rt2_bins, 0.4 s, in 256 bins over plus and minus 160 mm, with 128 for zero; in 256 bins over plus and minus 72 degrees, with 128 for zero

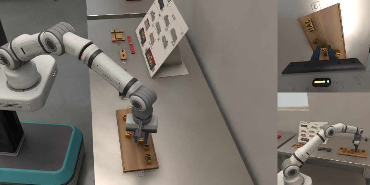R 654 -367 41, 0 0 -100, -100 1 0, 26. Base. Camera 663 -1051 955, -3 72 -70, 100 6 3

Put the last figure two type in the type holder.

0 128 128 125 128 128 128 195 128 128 128
